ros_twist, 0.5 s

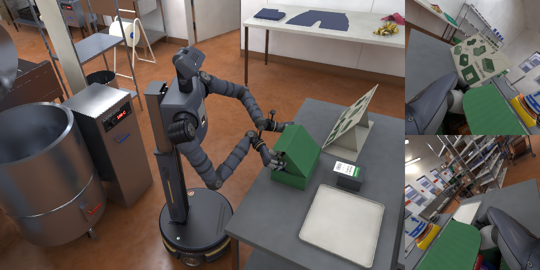R 548 -123 962, 95 -11 -29, -14 -99 -8, 0, tips 16 38 124, 20 51 125, 3 51 126, -12 55 120, -28 50 110. L 634 102 963, 78 -55 -29, -55 -83 7, 0, tips 15 -40 124, 17 -53 125, 4 -53 125, -12 -53 120, -27 -52 109. Base. Camera 445 -1296 2104, -19 75 -63, 98 19 -8

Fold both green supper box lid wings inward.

right_twist: {linear: {x: 0.000, y: -0.001, z: -0.001}, angular: {x: 0.00, y: -0.02, z: 0.00}}
right_gripper: {position: 0.000}
right_thumb: {thumb_x: 0.000, thumb_y: 0.000, thumb_z: 0.000}
right_index: {index_x: 0.000, index_y: 0.000, index_z: 0.000}
right_middle: {middle_x: 0.001, middle_y: -0.003, middle_z: -0.004}
right_ring: {ring_x: 0.000, ring_y: 0.000, ring_z: 0.000}
right_little: {little_x: 0.000, little_y: 0.000, little_z: 0.000}
left_twist: {linear: {x: -0.040, y: 0.015, z: -0.001}, angular: {x: 0.00, y: 0.00, z: 0.00}}
left_gripper: {position: 0.008}
left_thumb: {thumb_x: -0.001, thumb_y: 0.047, thumb_z: 0.015}
left_index: {index_x: -0.008, index_y: -0.038, index_z: 0.012}
left_middle: {middle_x: 0.000, middle_y: -0.022, middle_z: 0.005}
left_ring: {ring_x: 0.000, ring_y: -0.011, ring_z: 0.000}
left_little: {little_x: 0.000, little_y: -0.012, little_z: 0.000}
cmd_vel: {linear: {x: 0.000, y: 0.000}, angular: {z: 0.000}}
